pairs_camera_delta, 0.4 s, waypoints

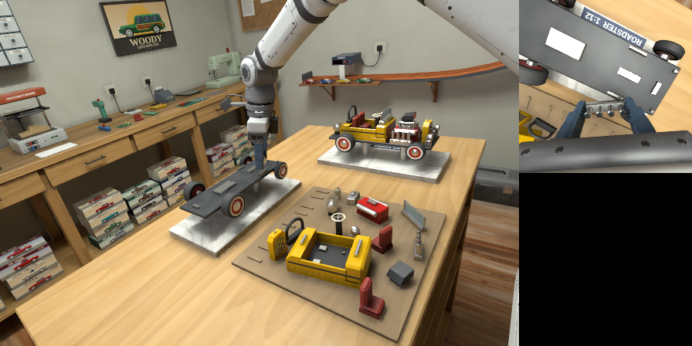R 5 -36 799, 2 89 46, 14 -46 88, 55. Camera 451, -15 -89 -43

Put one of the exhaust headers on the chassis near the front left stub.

position x=-59 y=-13 z=+65 rotation rx=+5.3 ry=+24.9 rz=+14.8 grip=-10
